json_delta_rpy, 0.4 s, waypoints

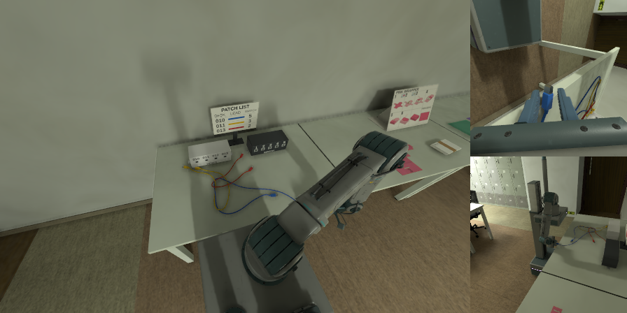R 187 -289 11, 21 74 -65, -11 67 73, 28. Base. Camera -3 127 813, 63 -19 -76, -29 -96 0

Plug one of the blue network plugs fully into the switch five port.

{"arm": {"position": {"x": 2.9, "y": 1.0, "z": -3.8}, "rotation": {"roll": 30.6, "pitch": 3.1, "yaw": -3.3}}}
